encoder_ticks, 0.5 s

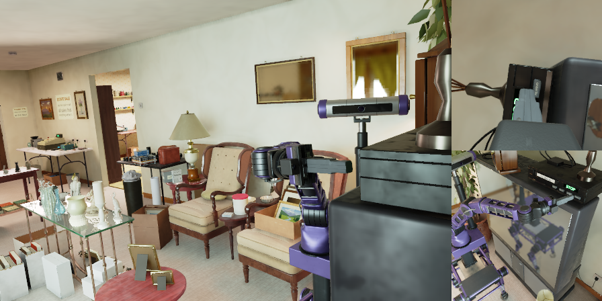R joints -21 38 4 47 91 53 2, 628 463 1446, 23 97 10, 3 10 -99, 0. Torso joints 113. Camera 1203 785 1593, -66 -73 -16, -73 68 -8
1811,2485,2091,2578,3085,2646,2065,0,113

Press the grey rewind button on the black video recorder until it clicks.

1779,2550,2083,2467,3055,2622,2118,0,113
